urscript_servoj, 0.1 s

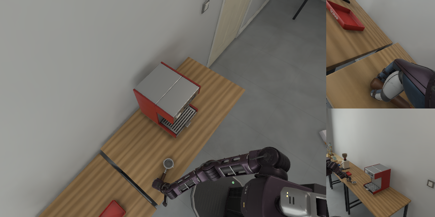R joints 37 -10 -60 42 -8 -55 72, 535 86 833, 1 0 -100, 99 -12 1, 20, tips 13 14 105, 18 47 107, 4 48 105, -11 55 102, -23 52 92. Torso joints 831. Base. Camera 418 90 2134, 19 -39 -90, -94 -33 -6
servoj([0.6487, -0.1724, -1.0555, 0.7397, -0.1480, -0.9528, 1.2498])
rq_move(191)
set_thumb([0.013, 0.014, 0.105])
set_index([0.018, 0.047, 0.107])
set_middle([0.004, 0.048, 0.105])
set_ring([-0.011, 0.055, 0.102])
set_little([-0.023, 0.052, 0.092])
set_torso([0.831])
set_base([0.000, 0.000, 0.0000])

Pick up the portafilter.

servoj([0.6473, -0.1758, -1.0562, 0.7270, -0.1442, -0.9489, 1.2479])
rq_move(255)
set_thumb([0.019, 0.061, 0.082])
set_index([0.015, 0.022, 0.091])
set_middle([0.005, 0.034, 0.098])
set_ring([-0.010, 0.049, 0.100])
set_little([-0.023, 0.050, 0.091])
set_base([0.000, 0.000, 0.0001])
